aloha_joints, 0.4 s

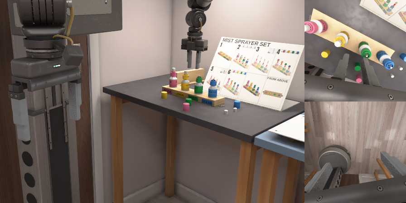R joints -48 125 24 114 -54 9 139, 432 -463 230, 0 0 -100, 0 -100 0, 110. L joints 96 17 113 125 66 -10 -141, 265 538 156, 0 0 -100, 100 -4 0, 29. Torso joints 880. Base. Camera 880 -860 447, -49 82 -29, 86 51 1
[1.672, 0.298, 1.980, 2.189, 1.153, -0.169, -2.468, 0.26, -0.846, 2.185, 0.420, 1.996, -0.945, 0.157, 2.427, 1.00, 0.880, 0.000, 0.000, 0.000]

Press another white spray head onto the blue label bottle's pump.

[1.669, 0.056, 2.073, 1.971, 1.064, -0.103, -2.014, 0.26, -0.854, 2.185, 0.420, 1.993, -0.940, 0.153, 2.426, 1.00, 0.883, 0.000, 0.000, 0.000]
